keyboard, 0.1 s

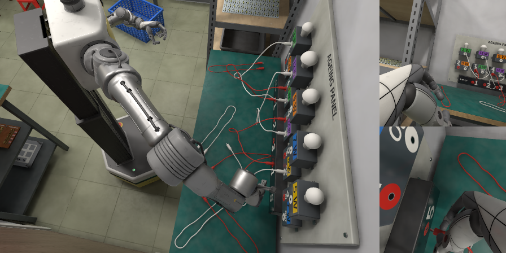R 281 972 197, 60 62 50, -14 70 -70, 0, tips 18 38 123, 19 60 123, 7 48 68, -11 46 61. L -173 929 981, 48 52 -71, -86 42 -27, 11, tips 17 -32 122, 18 -70 124, 7 -47 80, -11 -44 71. Base. Camera 1868, -2 90 45, 100 2 0

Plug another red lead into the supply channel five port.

R> d2
